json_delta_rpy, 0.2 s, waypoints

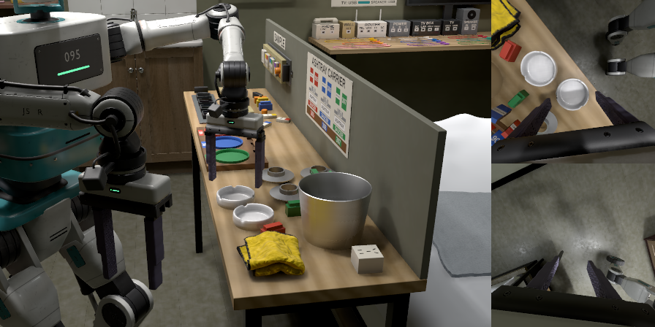R 549 -347 128, 0 0 -100, -100 -9 0, 70. L 447 192 65, -1 1 -100, -100 -9 1, 110. Base. Camera 1042 -943 606, -42 83 -36, 90 45 0

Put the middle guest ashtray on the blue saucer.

{"right": {"position": {"x": -0.1, "y": 0.1, "z": 0.1}, "rotation": {"roll": 0.1, "pitch": 0.0, "yaw": 0.1}}, "left": {"position": {"x": 1.0, "y": -1.8, "z": -3.7}, "rotation": {"roll": -0.2, "pitch": -0.3, "yaw": 0.2}}}
